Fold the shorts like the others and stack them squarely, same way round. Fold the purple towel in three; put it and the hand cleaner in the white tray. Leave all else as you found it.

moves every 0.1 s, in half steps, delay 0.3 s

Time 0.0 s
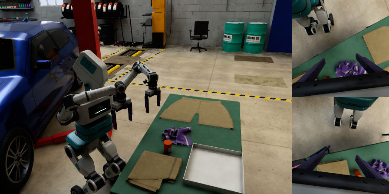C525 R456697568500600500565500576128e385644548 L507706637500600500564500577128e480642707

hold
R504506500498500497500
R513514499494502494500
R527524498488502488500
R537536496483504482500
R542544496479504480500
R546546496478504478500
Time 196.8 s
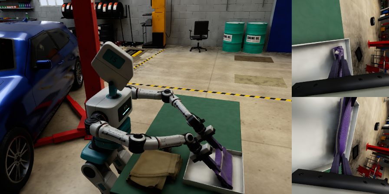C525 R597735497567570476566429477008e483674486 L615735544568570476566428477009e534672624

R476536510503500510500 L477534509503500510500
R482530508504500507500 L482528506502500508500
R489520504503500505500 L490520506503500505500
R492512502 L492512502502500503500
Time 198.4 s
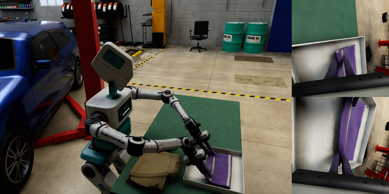C525 R586749501558579479574438474012e482677483 L604749548558579479574438473023e534675627

R469500514508500521500 L468500512508500521500
R469500514508500521500 L467500510508500521500
R468500512509500523500 L469500511508500521500
R471498510509500523500 L471498510508500521500
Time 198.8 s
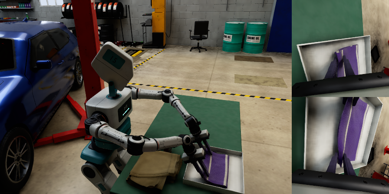C525 R581748502549585482580448472021e482675483 L599748550549586483581448471023e534674627

R474492511507500519500 L474494511510500520500e496490486
R476480510505500516500e505492504 L476480510507500517500e498482489
R479464508504500511500e501478502 L479464508504500511500e499480498
R482448506 L483448507e501468509
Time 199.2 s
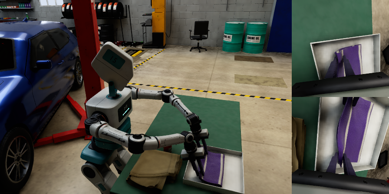C525 R574748505532594489589466469021e483674485 L591748552532594488588466469023e534673626

R482434506 L483436507e501464518
R481434507 L481432507e500462519
R481442507 L482440508e499464517
R484458505 L483458507e499478514
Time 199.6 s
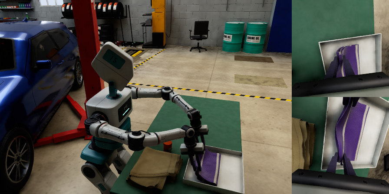C525 R569739507526596491591472468021e483669485 L587739554526596491590472468023e534668626

R489472504 L489472504
R495488503 L495488503
hold
R500500500
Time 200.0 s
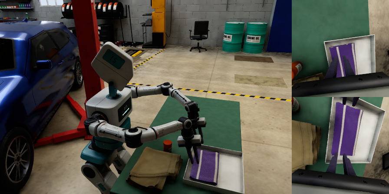C525 R565727508526596491591472468021e480663482 L583727555526596491590472468022e534661630

hold
R497500499 L497500499500498500503
R489496497 L493496500496494500500
R478492494 L486490504490490499510
R464484491 L475484508483484499500
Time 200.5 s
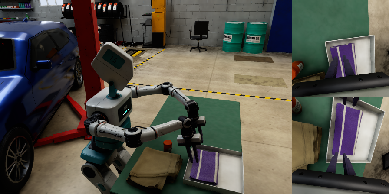C525 R565726508526596491591472468021e480662482 L582726556526596491591473468022e534660630

R453480488 L466482509479478501508
R446478488 L462482511477474500500
R443478487 L459484510475474501508
R443478487 L459484513475474501500
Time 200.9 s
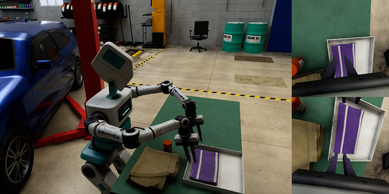C525 R560724507526596491591472468021e476661478 L579724556528595486593470477032e534659636

R446480488 L460486512475472501508e493494555
R449482488 L459490510473472502500
R449482488 L460494512473472502506
R449482488500502500500 L462496514475472501500
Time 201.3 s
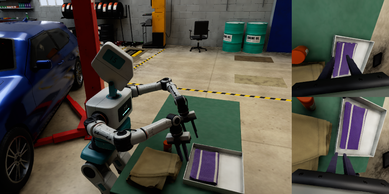C525 R549720504527596491590472468021e467658469 L571721558532592475594467499048e534659650

R452484489500504500500 L460496512475474501503
R453484488499506498500 L458500508475474501500
R456486489497508495500 L456502508475472501503
R459488489496508493500 L453504507474472499500
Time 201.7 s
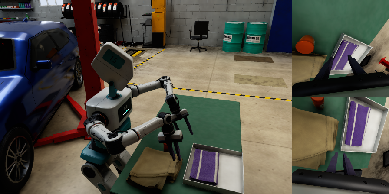C525 R536715501527596491590471468021e458657463 L561718561540584464591470529062e532659661

R459486489496508493500 L453510507474472499500
R459486489497510495500 L454514504475472501500
R459488489497510495500 L454514501475472501505
R460490491497508495500 L460518503475472501500e509530472
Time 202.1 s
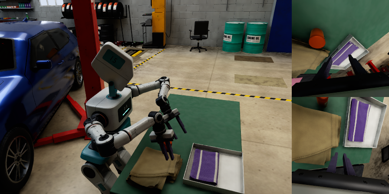C525 R526712499531594487587467463021e449656458 L551718563549576457582477553068e531663666

R460488491497508495500 L465522504475474501500
R457488491497508495500e462494490 L473526505477476500500
R455488492497506495500 L480536505481480500500
R455488492 L486554504490490499500
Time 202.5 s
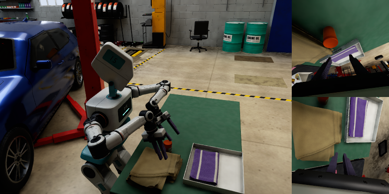C525 R518709496534592483583462459021e441656455 L542721563558568455570488570073e533670662

R461490493 L490570503
R470492497 L495568503e494540494
R477496497 L496558500e495530496
R485498498 L497546499e496524498
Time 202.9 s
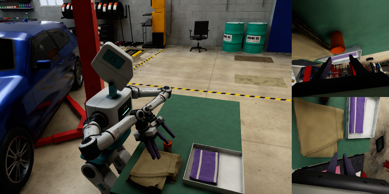C525 R508706494538590479579457456021e432656453 L536730564566560454557500582073e533681657

R488498500 L498536501e497516499
L499524503
R498500501500502500500 L498514501
L500508500
